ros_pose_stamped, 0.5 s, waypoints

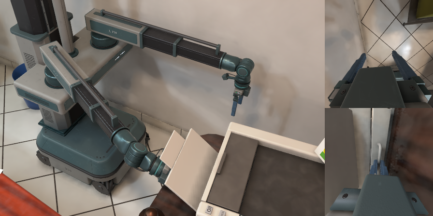R 857 -427 807, 95 10 -30, -30 -3 -95, 8. L 793 170 641, 0 0 -100, 0 -100 0, 80. Camera 1057 -1055 1825, -34 63 -70, 88 48 0
right_pose: {position: {x: 0.8570, y: -0.4269, z: 0.8068}, orientation: {x: -0.600, y: 0.539, z: -0.396, w: 0.439}}
right_gripper: {position: 0.0076}
left_pose: {position: {x: 0.7931, y: 0.1699, z: 0.6406}, orientation: {x: -1.000, y: 0.000, z: 0.001, w: 0.001}}
left_gripper: {position: 0.0800}

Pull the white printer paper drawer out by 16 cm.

right_pose: {position: {x: 0.7624, y: -0.4387, z: 0.8068}, orientation: {x: -0.601, y: 0.539, z: -0.395, w: 0.439}}
right_gripper: {position: 0.0000}
left_pose: {position: {x: 0.7932, y: 0.1700, z: 0.6408}, orientation: {x: -1.000, y: 0.000, z: 0.001, w: 0.000}}
